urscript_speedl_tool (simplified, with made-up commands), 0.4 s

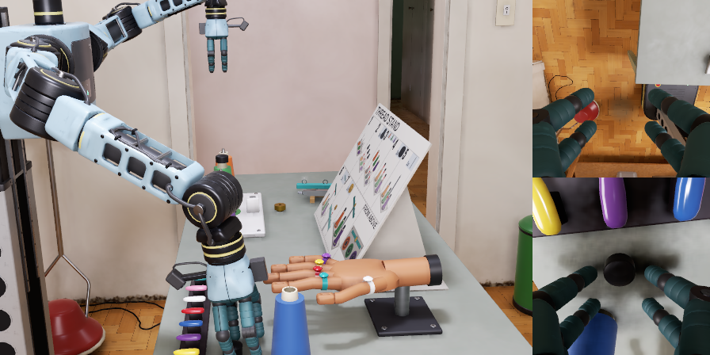R -44 490 868, 17 99 -1, 6 0 100, 44, tips 19 -30 131, 19 30 131, -19 29 131, -19 -30 131. L -144 199 1919, 0 100 0, 6 0 -100, 50, tips 19 33 131, 19 -33 131, -19 -33 131, -19 33 131. Base. Camera 510, -1 27 96, 100 3 0

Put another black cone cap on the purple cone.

right: speedl(in_tool([0.000, 0.000, 0.000, 0.00, 0.00, 0.00]), a=5)
right: rq_move(208)
right: set_thumb([0.000, 0.031, 0.000])
right: set_index([0.000, -0.032, 0.000])
right: set_middle([0.000, -0.034, 0.001])
right: set_ring([0.000, 0.031, 0.000])
left: speedl(in_tool([0.000, 0.000, 0.000, 0.00, 0.00, 0.00]), a=5)
left: rq_move(141)
left: set_thumb([0.000, 0.000, 0.000])
left: set_index([0.000, 0.000, 0.000])
left: set_middle([0.000, 0.000, 0.000])
left: set_ring([0.000, 0.000, 0.000])
set_base([0.000, 0.000, 0.000])
